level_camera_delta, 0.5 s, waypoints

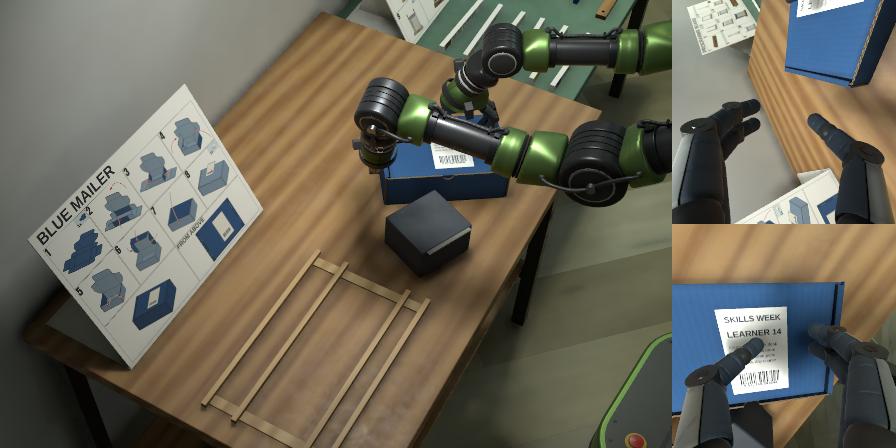R 250 1346 1378, 13 97 19, 98 -15 14, 49, tips 0 -31 145, 12 34 146, -12 35 147. L 60 1254 1275, -6 60 80, 5 80 -60, 52, tips 0 35 146, 12 -34 146, -12 -34 147. Base. Camera 1444, 0 76 65, 100 0 0

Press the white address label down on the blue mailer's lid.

R501508527508498500508t500492502i500500500m500500499 L499501501500500500501t500500500i500500500m500500500 B500500500
